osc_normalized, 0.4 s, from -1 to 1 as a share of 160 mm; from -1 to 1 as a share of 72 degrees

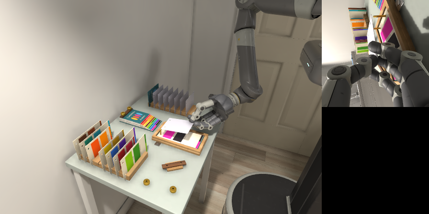R 508 155 84, 70 63 -33, -31 -15 -94, 0, tips 0 -6 174, 30 -4 173, 0 12 179, -30 -3 173. Base. Camera 369 869 599, 32 -79 -53, -93 -37 -1

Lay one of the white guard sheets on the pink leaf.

[-0.004, 0.009, -0.006, 0.003, 0.005, -0.002, 1.00, 0.000, 0.000, 0.000, 0.000, 0.000, 0.000, 0.000, 0.000, 0.000, 0.000, 0.000, 0.000, 0.000, 0.000, 0.000]
